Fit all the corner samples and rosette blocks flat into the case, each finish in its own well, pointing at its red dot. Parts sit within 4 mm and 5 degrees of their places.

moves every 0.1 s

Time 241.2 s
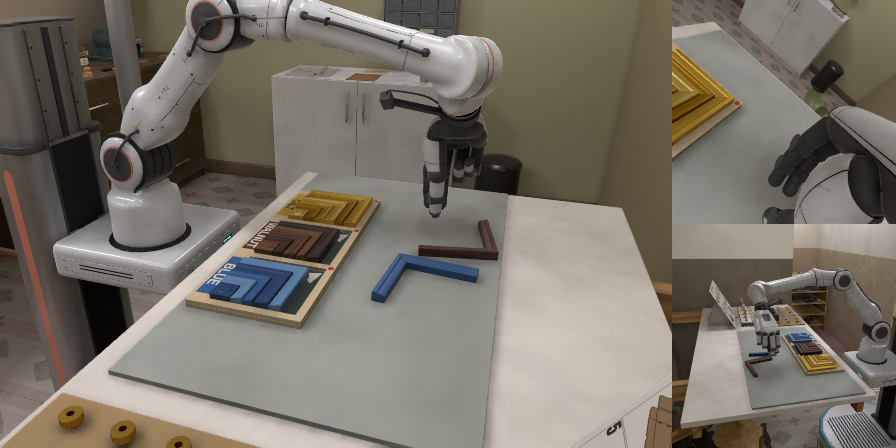C525 R550601482500600496517504599022t521545677i533588678m509588678r486557594l470556585e454522493

R530514465502497499500
R526513470501497499500
R523511474501498499500
R516508482501498499500
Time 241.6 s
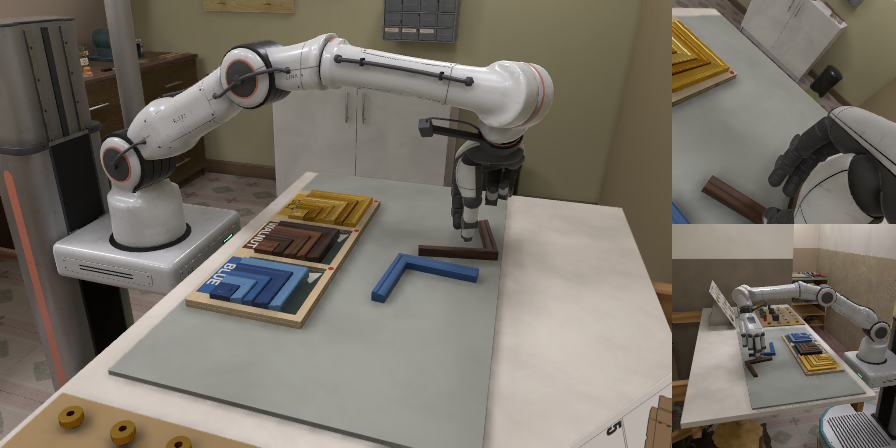C525 R562606469500600500513500599022t521545677i533588678m509588678r486557594l470556585e469543483

R508506490
R503502497
R500500499
hold
hold
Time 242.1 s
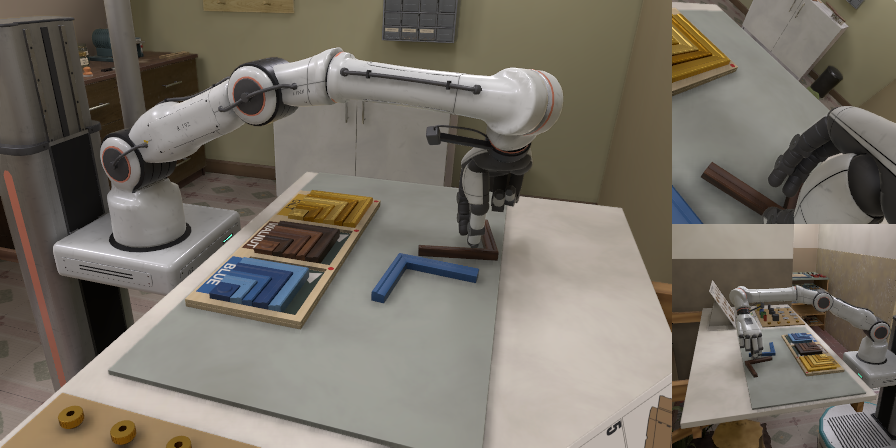C525 R563608468501600500512500599023t521545677i533588678m509588678r486557594l470556585e471550480

R499504501
R499510501
R500513501
R500513500500500499500
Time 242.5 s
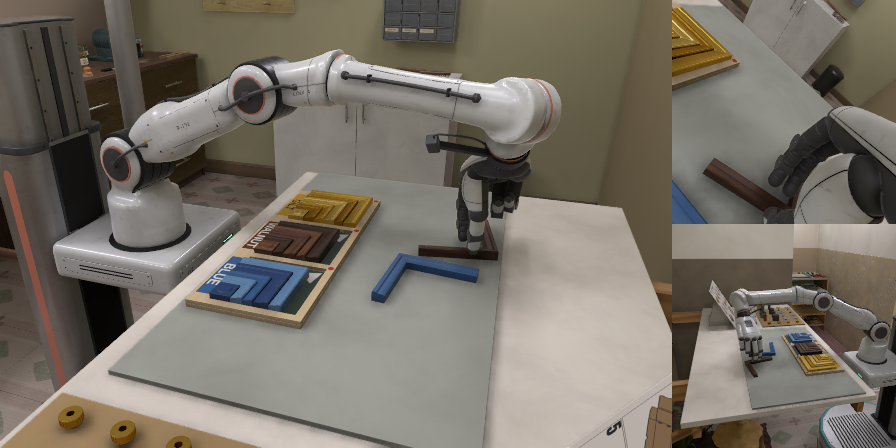C525 R563611468501600500512500599023t521545677i533588678m509588678r486557594l470556585e471549481

R499511500
R498507500
R499504500
R499502500
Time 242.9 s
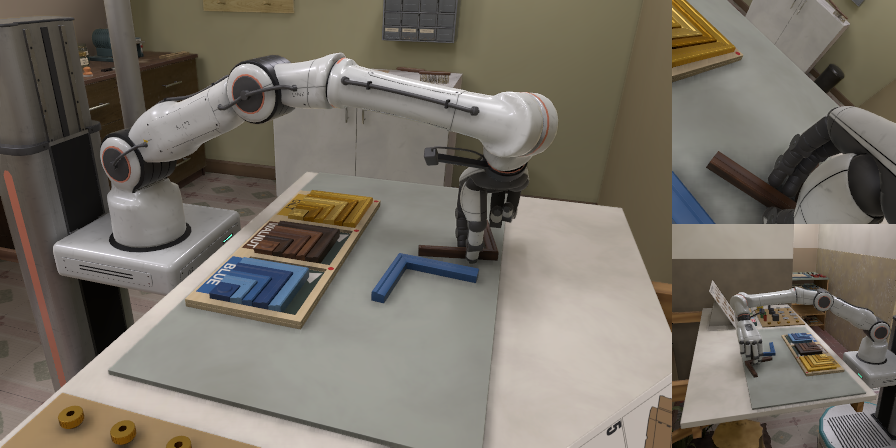C525 R563615468501600500512500599022t521545677i533588678m509588678r486557594l470556585e471549481

R499501500
hold
Rt500503500i500496500m500497500
Rt500505500i500494500m500494500
Ri500494500
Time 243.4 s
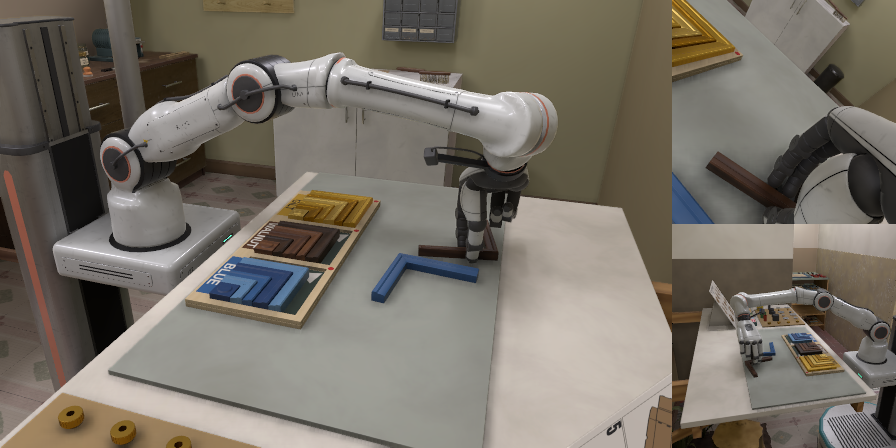C525 R563615468502600500512500599021t521545677i534587679m509587678r486557594l470556585e471549481

Rt500501499i500497499m500499499
Rt501510497i499494497m499496497r500500498l501500498
Rt502518494i498491496m499492496r500500496l501500496
Rt502524492i498488496m499489495r500500496
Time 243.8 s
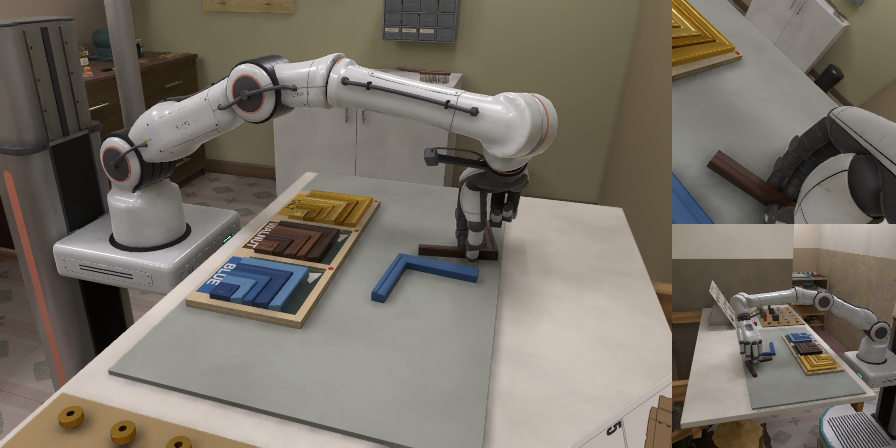C525 R563615468502600500512500599015t521548676i534584678m509584677r486557593l470556584e471549481

Rt502524492i498488496m499489495r500500496l501501496
Rr500500496l501501496
Rr500500496
Rm500489495r500501496l500501497
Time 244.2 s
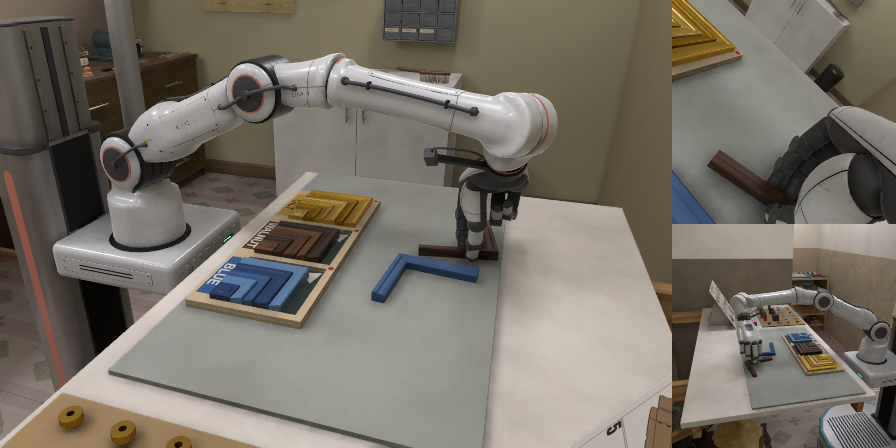C525 R563616468502600500512500599013t521549676i533584678m508584677r486557587l470557578e471549481

Rr500501496l500501497
R499498500
R500494500r499501496l500501497
R500486500
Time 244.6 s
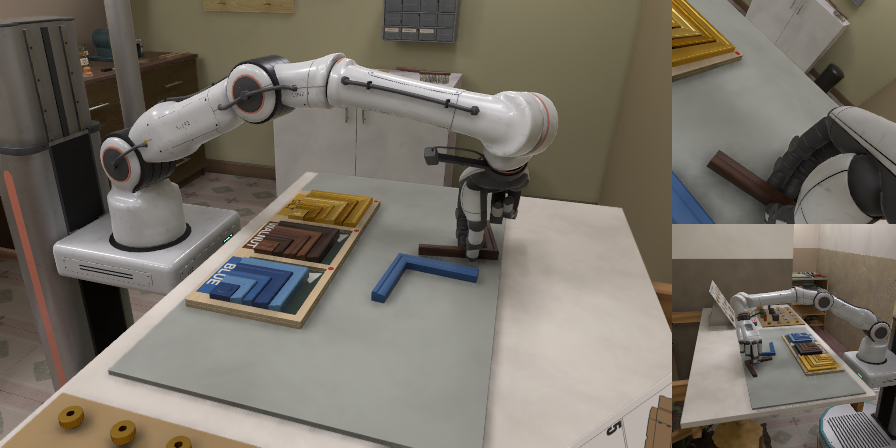C525 R563615468502600500512500599013t521549676i533584678m509584677r486558583l470558575e471549481

R499479500
R499475500r500502498l500501499
R498475500500502500500
R497478501500506500500
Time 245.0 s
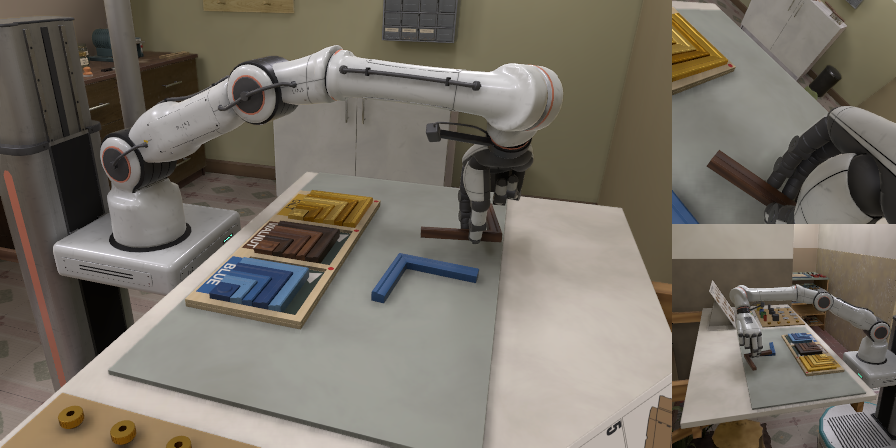C525 R563605468502600500513500599013t521549676i533584678m509584677r486560580l469559573e471549481

R495481501500510500500
R493488502500515500500
R491495502500519500500
R490498502500522500500
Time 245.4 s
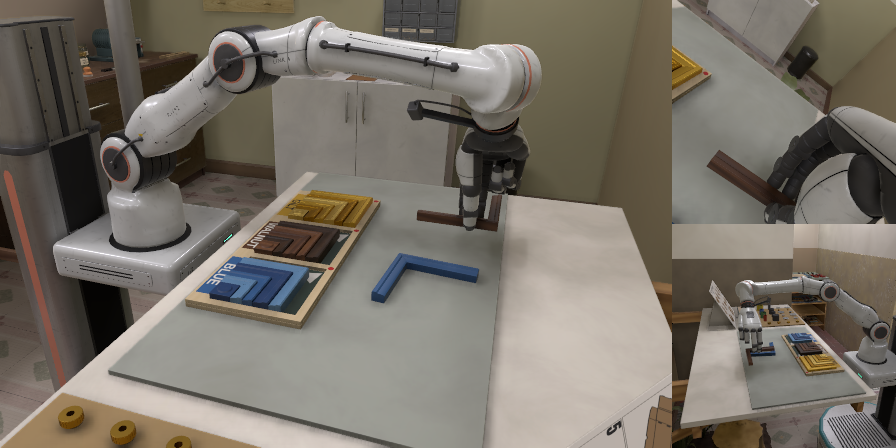C525 R561600468501600499534500594013t521549676i533584678m509584677r486560580l469560573e463535484

R489498501500526499500
R488499501500530499500
R487499502499532499500
R487499502499532499500
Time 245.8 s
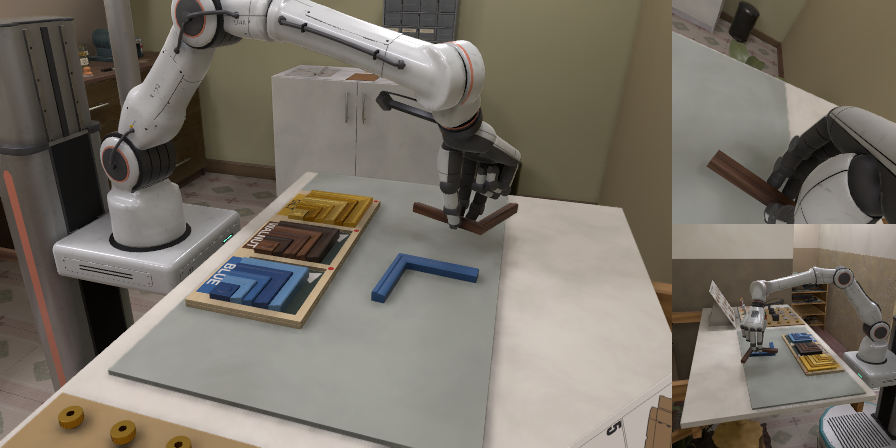C525 R557600469500600500571501571013t521549676i533584678m509584677r486560580l469560573e447519491

R486498503499532499500
R486499502499532499500
R487499502498532499500
R488499502498531499500
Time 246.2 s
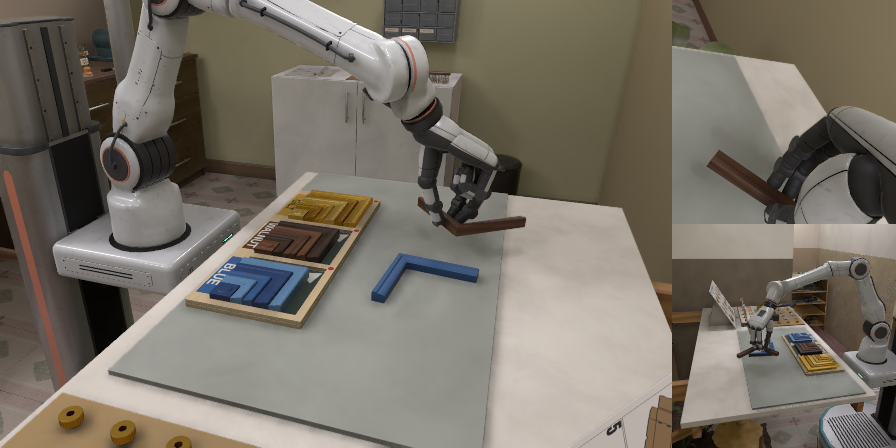C525 R551600469499600500596501529013t521549676i533584678m509584677r486560580l469560573e432508500

R489498503499528499500
R490499502499525500500
R490499501498523500500
R491499501498522500500
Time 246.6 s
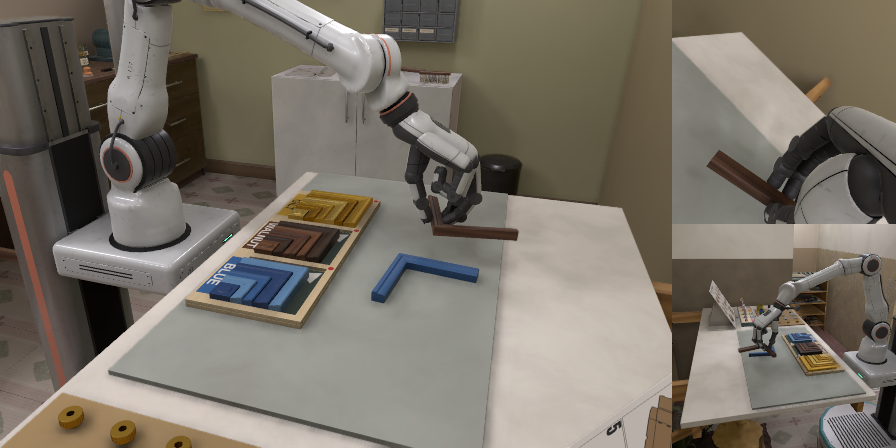C525 R547600470500600500599500489013t521549676i533584678m509584677r486560580l469560573e423504507

R492498502499521500500
R492499502499520500500
R492499501498521501500
R492499501498521501500
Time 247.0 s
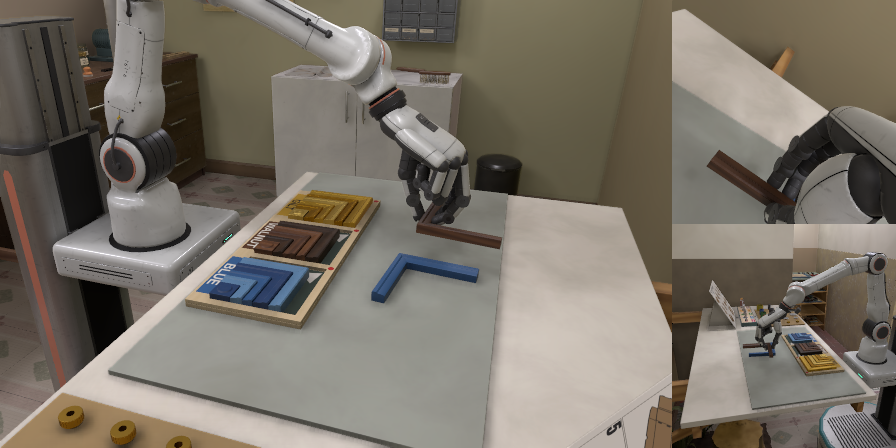C525 R544600471500600500592500461013t521549676i533584678m509584677r486560580l469560573e418503510

R492499501499522501500
R490498501499525501500
R489498501499527500500
R489499501498530500500
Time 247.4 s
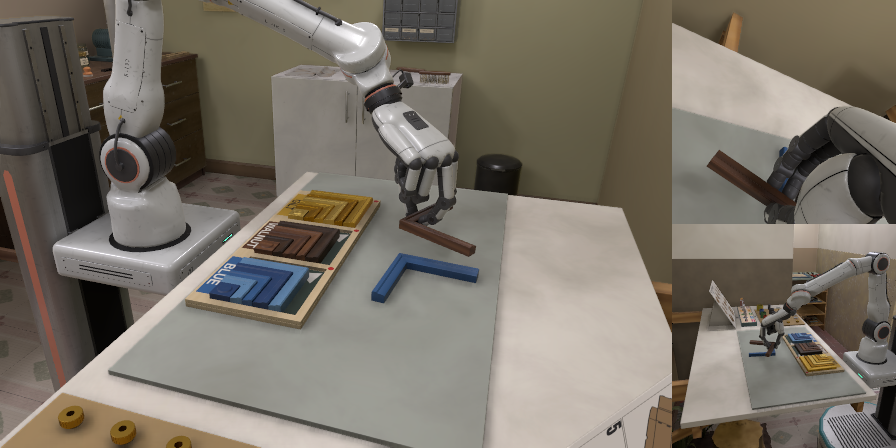C525 R539600472500600501569501427013t521549676i533584678m509584677r486560580l469560573e417502512

R489499501498532501500
R489499501499533501500
R488499501499532501500
R487500501499533502500
